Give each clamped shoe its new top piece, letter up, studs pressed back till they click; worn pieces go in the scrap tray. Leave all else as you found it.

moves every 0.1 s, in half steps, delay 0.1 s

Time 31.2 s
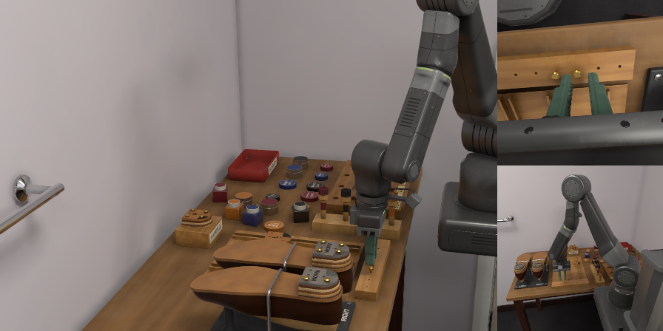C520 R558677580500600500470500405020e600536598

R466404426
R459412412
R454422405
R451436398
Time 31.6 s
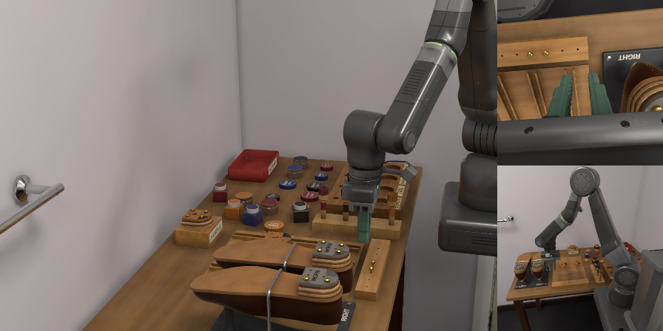C520 R550658564500600500470500405020e605534599

R450450391
R446466387
R444480383
R444492383
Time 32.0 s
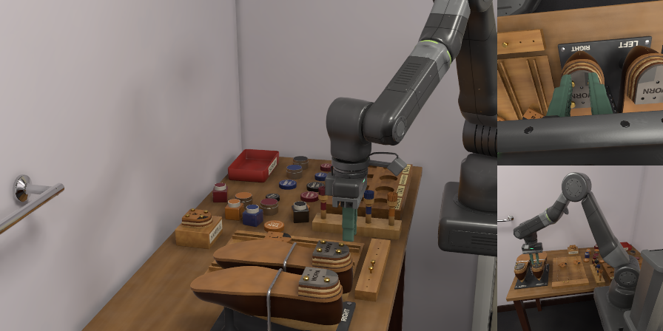C520 R539648540500600500470501405020e599542587

R448502390
R461522418
R475540449
R490540478
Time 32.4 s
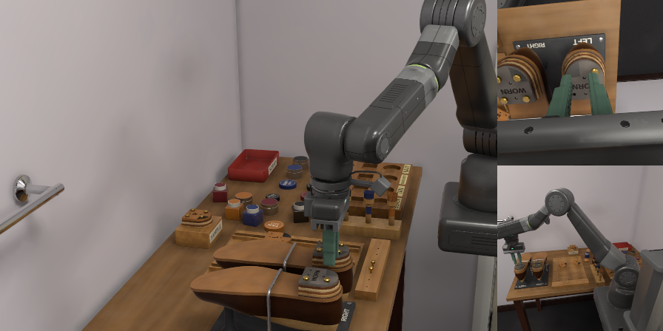C520 R529651519500600501470501405020e592555574

R498528494
R502512503
hold
R501498502
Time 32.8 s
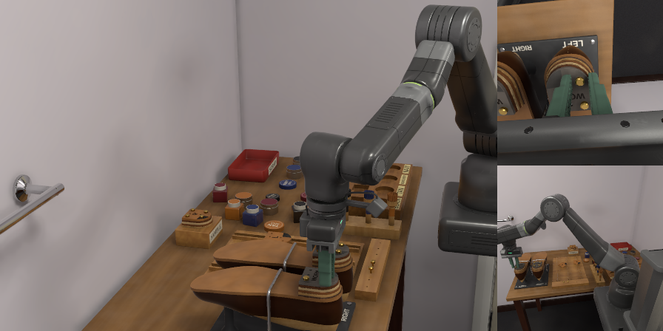C520 R529656517500600500470500405020e591557573

hold
hold
hold
R501498502500500500481
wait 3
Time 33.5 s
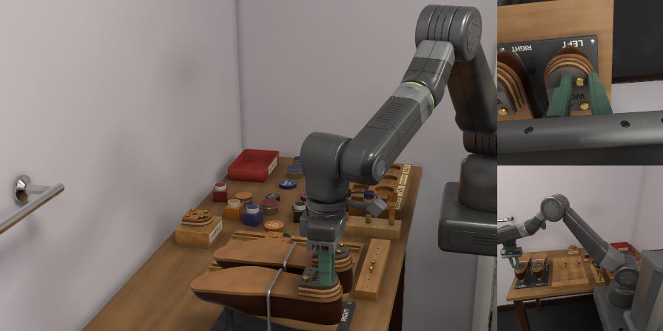C520 R528656517500600500470500405010e591557573

R501500502
hold
R501494502
R501482502
R501464502
R502448503
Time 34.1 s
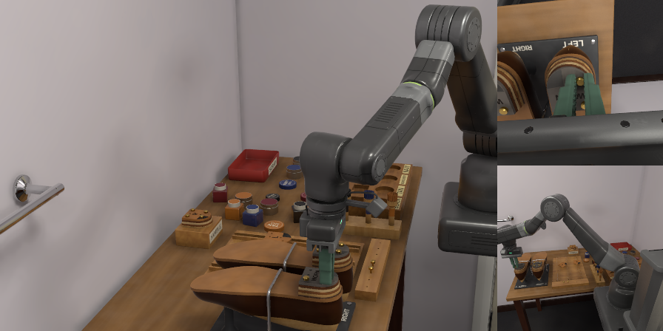C520 R528654517500600500470500405009e592556574

R509446516
R521444541
R538456576
R553478605
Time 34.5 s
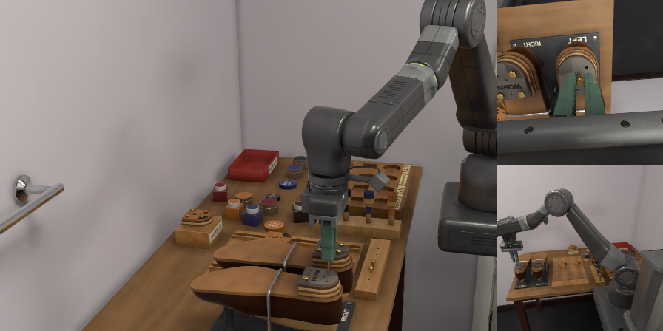C520 R531643523500600500470500405009e597546582

R560502619
R561520621
R558538616
R554556611
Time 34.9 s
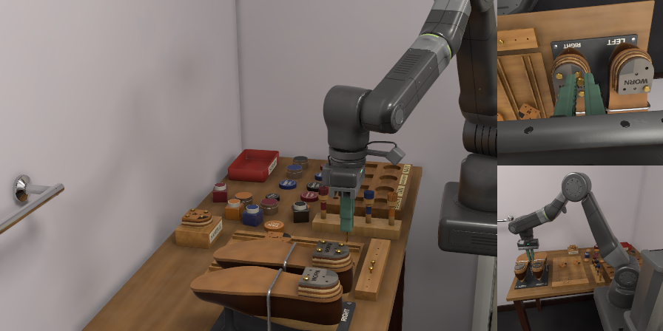C520 R544644547500600499470499405009e606534597

R551574603
R547588594
R540596579
R531598563
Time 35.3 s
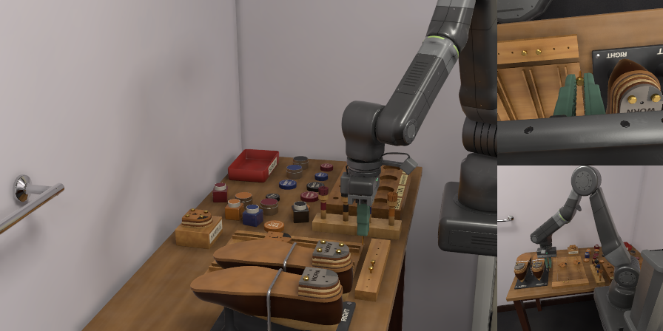C520 R554661568500600500470500405009e605533600

R521584544
R511562524
R504536509
R502516503
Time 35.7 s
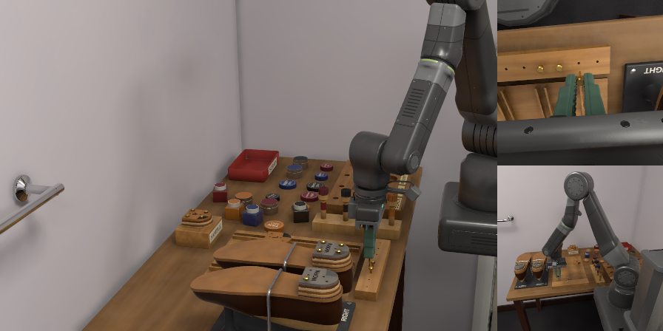C520 R558678576500600500470500405009e598539595

hold
hold
hold
R500504500
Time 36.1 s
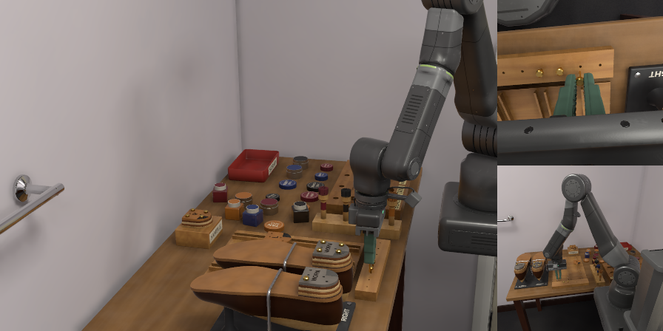C520 R558679576500600500470500405009e598539594

R500512500
R500516500
R501518502
R501522502
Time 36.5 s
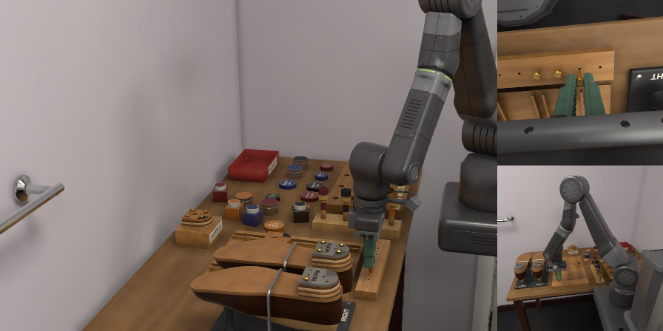C520 R557682576500600500470500405009e596541592

R501524502
R501522502
R501520502
hold
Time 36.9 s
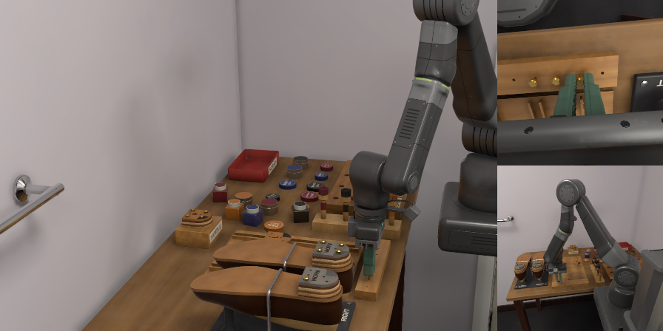C520 R557687576500600500470500405009e593544589

hold
hold
R501500502
R501500502500500500510
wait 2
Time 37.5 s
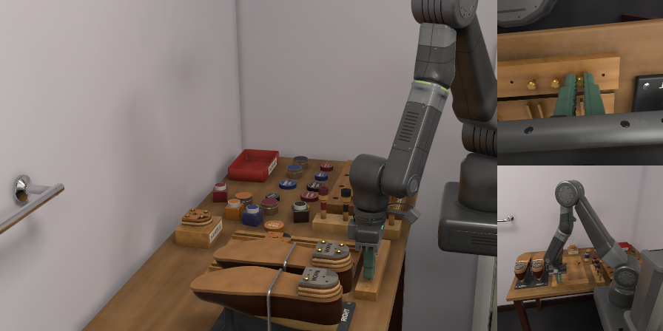C520 R557688576500600500470500405009e593544589

hold
hold
hold
R501496502
